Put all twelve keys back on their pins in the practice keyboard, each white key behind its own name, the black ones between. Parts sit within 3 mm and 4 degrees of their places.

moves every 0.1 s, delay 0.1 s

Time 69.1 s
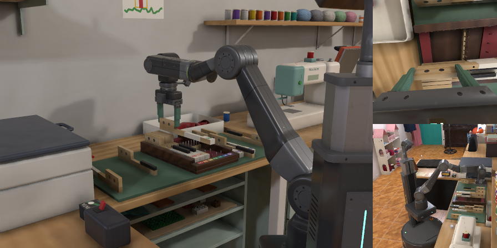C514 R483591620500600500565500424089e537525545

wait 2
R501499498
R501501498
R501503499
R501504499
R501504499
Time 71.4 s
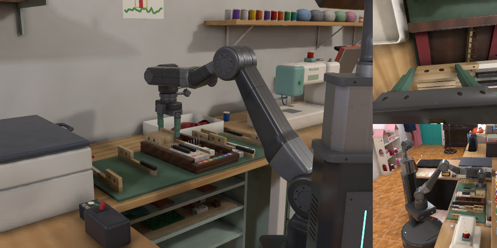C514 R483601620500600500565500424089e536526545

R501503499
hold
hold
R501499499
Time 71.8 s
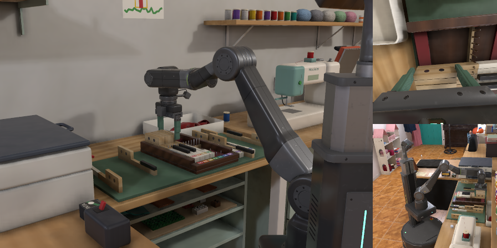C514 R483603620500600500565500424089e536526545

hold
R501499499500500500510
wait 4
R501499499
hold
hold
R502486499
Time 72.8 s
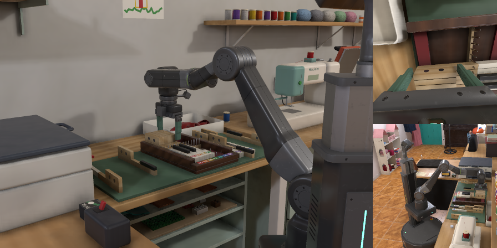C514 R483603620501600500565500424099e536526545

R506474500
R522474502
R540483505500500500504
R551491506
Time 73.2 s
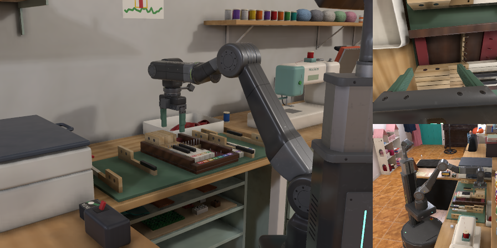C514 R489595620500600500565500424099e539523544

R554496506500501500500
R554498505
R554499506
R554499506
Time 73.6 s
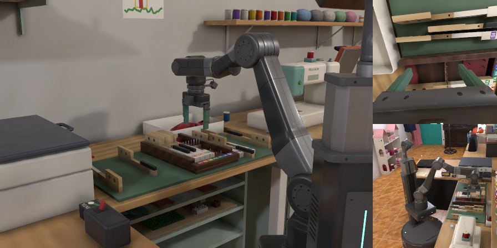C514 R512594623500600500565500424103e551516542

R554499506500501500500
R553499506
R554499506
R554499506
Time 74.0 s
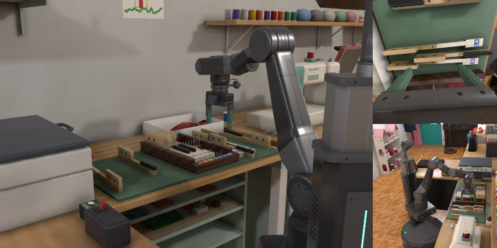C514 R535594626500600500564500423103e561512541

R554499506
R553499506500501499500
R553500506
R550506505
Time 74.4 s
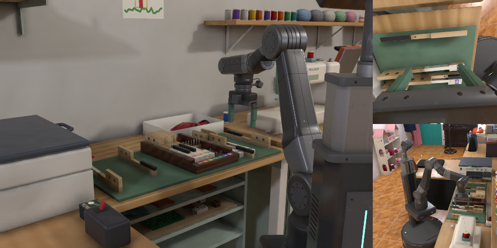C514 R558594629500600500563500423103e570510541

R544512504
R530517503
R516518501
R506512500
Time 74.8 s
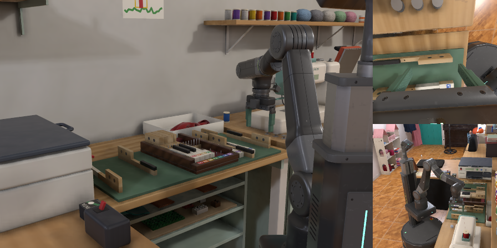C514 R574600631500600500563500423103e576511543

hold
hold
R500499499
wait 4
R499504500
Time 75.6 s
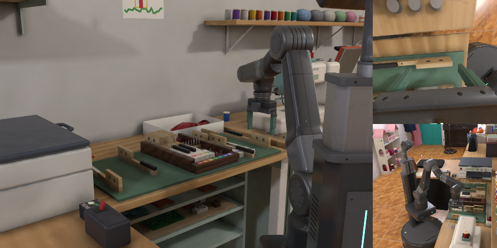C514 R574602631501600500563500423103e576511544

R499509500500501501500
R500514499
R501515499
R500513499
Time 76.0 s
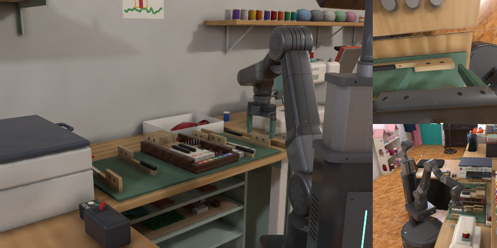C514 R574606631500600500563500422103e576512546

R500509499
R500504499
R500501499
hold
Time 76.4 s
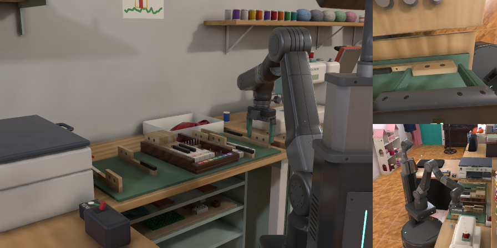C514 R574610631500600500563500422103e576513547

R500499499500500500473
hold
hold
hold
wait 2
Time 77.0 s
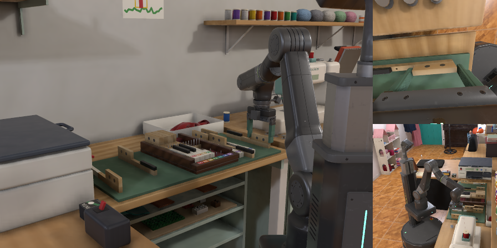C514 R574610631500600500563500422089e576513547

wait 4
R501487500
R500472499
R498459499
R493454498500498500500
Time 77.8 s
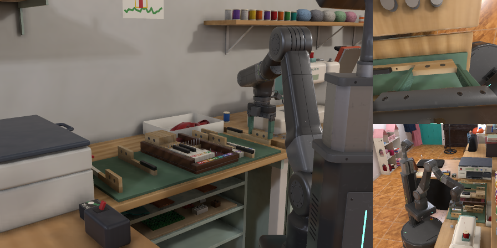C514 R574604631500600500563500422089e576512545

R480459497500489500500
R468470496500478500500
R462484496500470500500
R462495495500467500500
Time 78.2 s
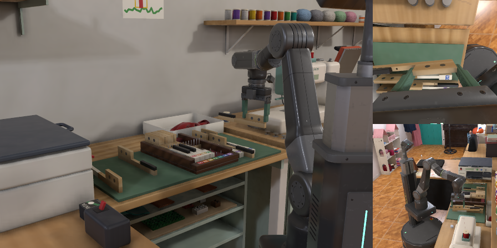C514 R566588631500600500575500433089e574510541

R464500495500466500500
R466499495500465501500
R468499496500464501500
R470499496501464501500
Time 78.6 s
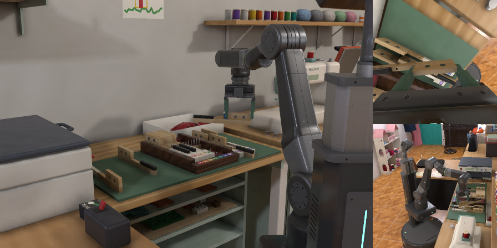C514 R550587629500600499598499478089e569510540

R471499496500465500500
R472499496500465500500
R472500496500465500500
R473499496500464501500
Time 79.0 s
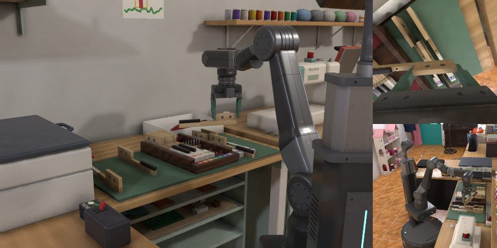C514 R537587628501600500595500531089e564512541

R473499496500464501500
R474499496500464501500
R473499496500465500500
R473498497501465500500
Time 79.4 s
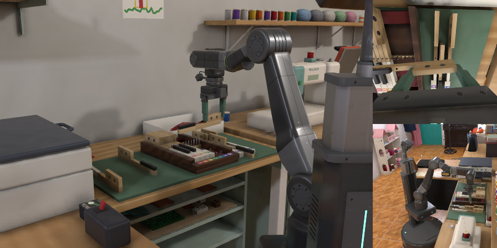C514 R525587626500600499566500576089e559513541

R472499496500464500500
R472499495500464501500
R471499496500465501500
R469499496500465500500
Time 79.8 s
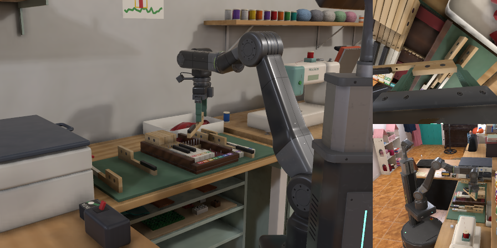C514 R513587625500600500518500598089e553516542

R467499496500465500500
R465499495500465501500
R464501495500467501500
R465503495501471500500
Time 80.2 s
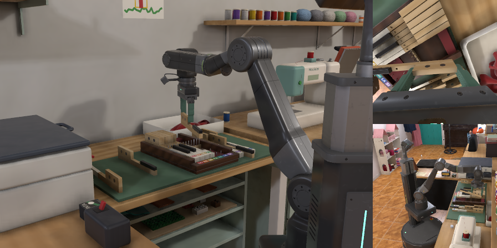C514 R499587624500600500466500594089e545520544

R473506496501479500500
R483508497500487501500
R492507498500494501500
R497503498500497500500
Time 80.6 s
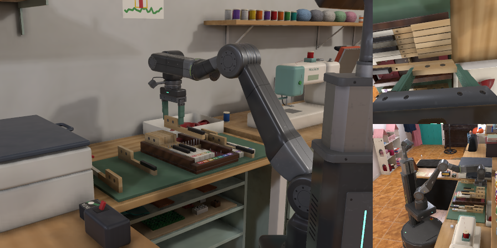C514 R487590622500600500438500578089e539524545

R500500499
hold
R501499499
hold
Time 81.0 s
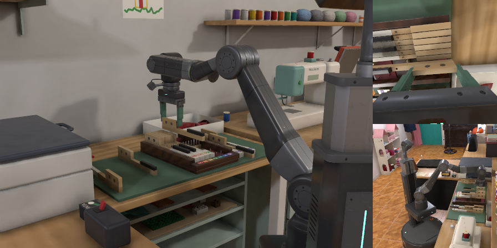C514 R486591622500600500435500576089e538525546

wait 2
R501499499
R501500499
R501502499
R501503499
R501504499
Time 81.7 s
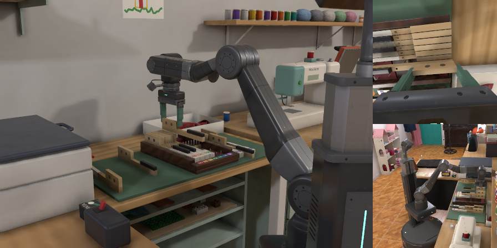C514 R486592622500600500435500576089e538525546

R501504499
R501504499
R501504499
R501505499
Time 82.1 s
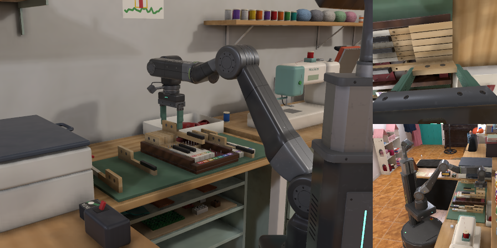C514 R486594622500600500435500576089e538525546

R501505499
R501504499
R501504499
R501504500
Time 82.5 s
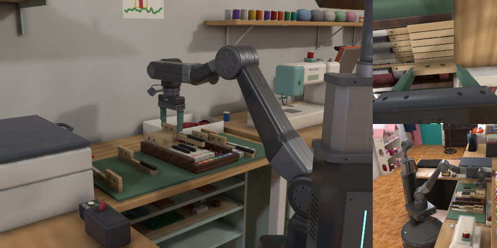C514 R486596622500600500435500576089e538525546

R501504500
R501505499
R501505499
R500504499
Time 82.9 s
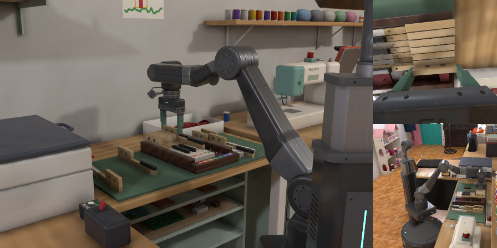C514 R486599622500600500435500576089e537525546

R501504499
R501505499
R501504499
R501504499
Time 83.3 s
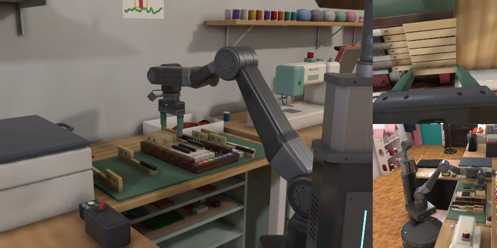C514 R486601622500600500435500576089e537526546

R501504499
R501504499
hold
hold
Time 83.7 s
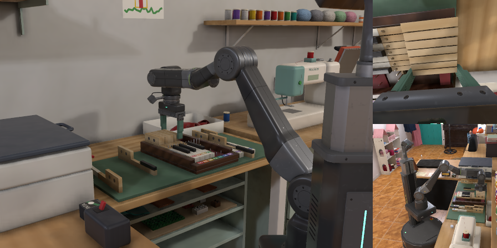C514 R486603622500600500435500576089e537526547

hold
R501499499500499500510
hold
R501499499500500500500
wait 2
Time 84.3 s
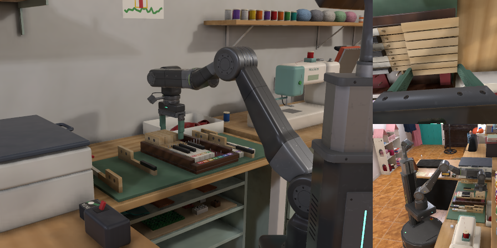C514 R486603622501600500435500576099e537526547

hold
R500485498
R498473494
R492474478
R485484461500501500504
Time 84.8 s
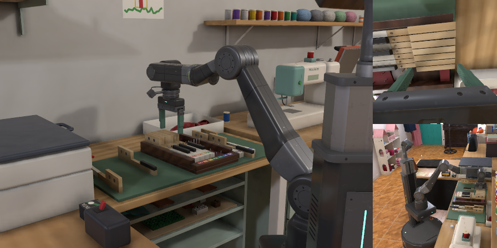C514 R485596620500600500435500576099e537525546

R481492451
R480497449500501500500
R480499449500501500500
R480499449500501500500
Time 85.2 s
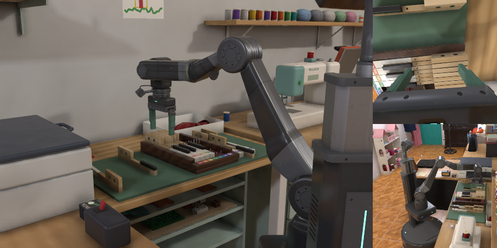C514 R476594600501600500436500577103e538519534

R480499449500501501500
R480499449499502501500
R480499449499502500500
R479499449
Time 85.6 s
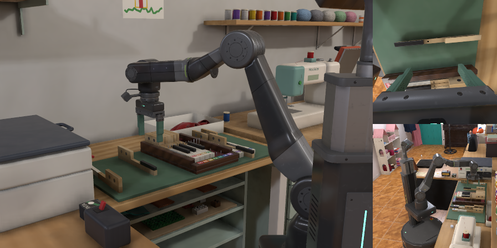C514 R468594578500600500438500579103e538514523

R480499449500501500500
R480499449
R480499449499502500500
R480499449
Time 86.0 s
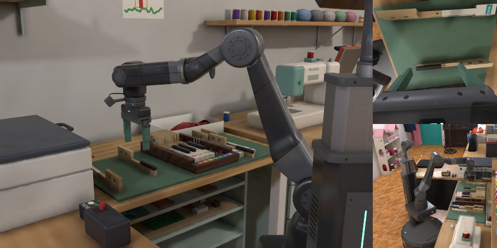C514 R458594556501600501439500579103e537513514

R480500450500501501500
R480501450500501501500
R481506453
R483512459499501500500
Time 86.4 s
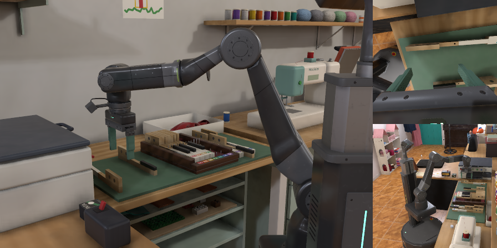C514 R449594535500600501441500581103e535513505

R489517472
R495519485
R499512494
hold
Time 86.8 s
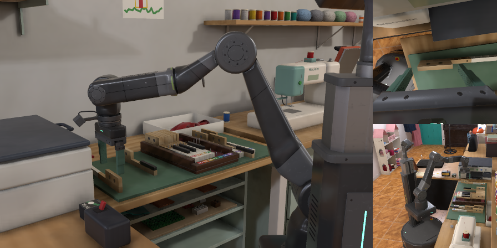C514 R445602524501600500442500581103e531515501

hold
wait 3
R501500502
hold
hold
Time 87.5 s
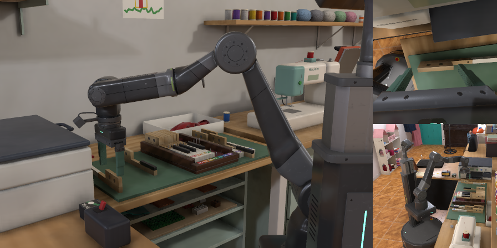C514 R445602524500600500442500581103e530515501

hold
R501504500
R501509500
R501513500
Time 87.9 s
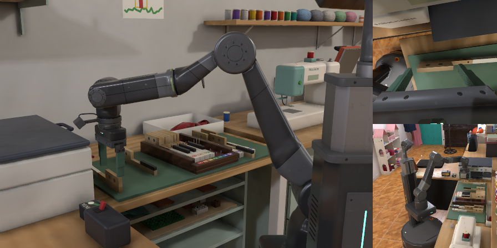C514 R445603524500600500442500581103e530515501

R501514500
R501513500
R501510500
hold
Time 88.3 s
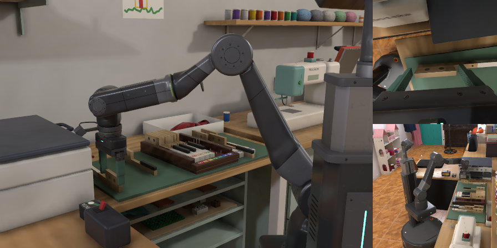C514 R445609524501600500442500581103e528516501

hold
R500499501500501500473
hold
R501500500
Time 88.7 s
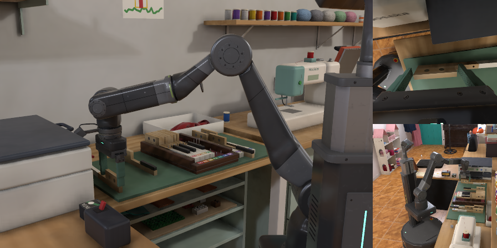C514 R445610524501600500442501582103e528517501

hold
hold
hold
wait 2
R501486501
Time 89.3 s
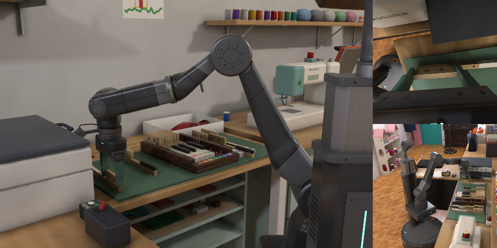C514 R445610524501600500442501582089e528517501

R501471501
R502458503
R504454507500501500500
R510460520500509500500
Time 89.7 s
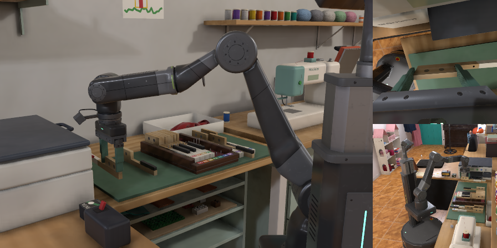C514 R445597525501600500442501582089e531515501

R515471533500518500500
R518485541500526500500
R519494543501531500500
R519500542501533500500
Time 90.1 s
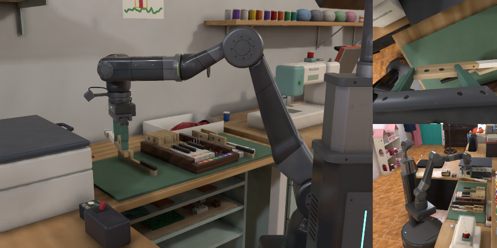C514 R452587539500600499469501595089e536512505

R517500540500534500500
R517499537500535500500
R516499536500535500500
R516499535501535500500
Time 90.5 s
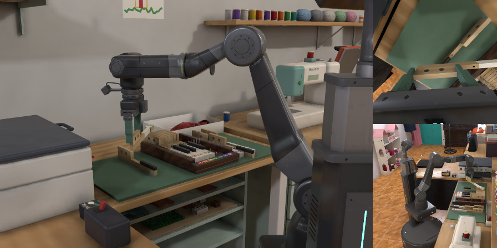C514 R459587556500600499520501598089e538512512

R515500534501535500500
R515499533500536500500
R515499532500536500500
R515499532500535500500
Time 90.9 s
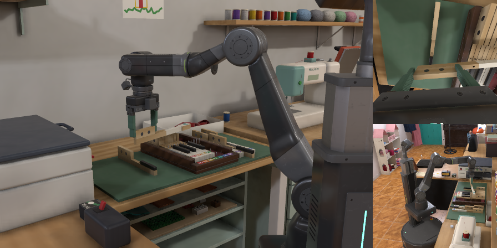C514 R465587571500600499568501574089e540512517

R515499532501535500500
R515499533501536500500
R515499533500536500500
R515500533500536500500
